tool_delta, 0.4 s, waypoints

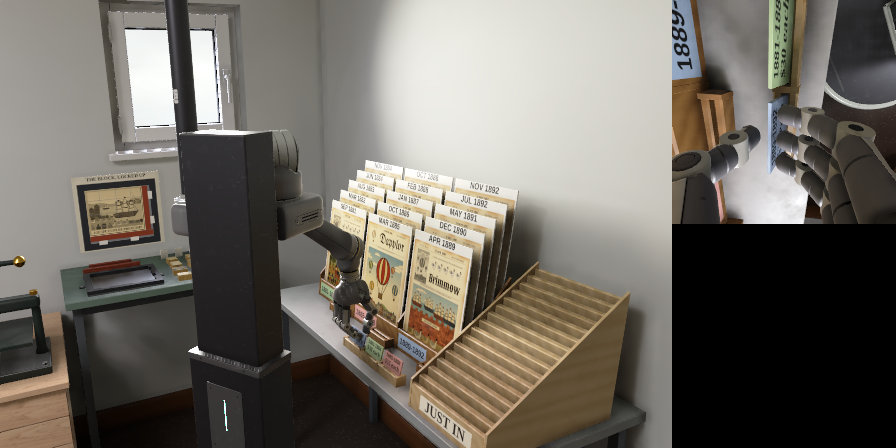R 41 752 1719, 7 100 4, -89 8 -45, 17, tips 0 -39 176, 30 2 172, 0 2 172, -30 2 172. Base. Camera 820, -1 23 97, 100 3 0

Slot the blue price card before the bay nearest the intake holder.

R500500500500500500483t500528494i500486491m500486491r500486491 B500500500
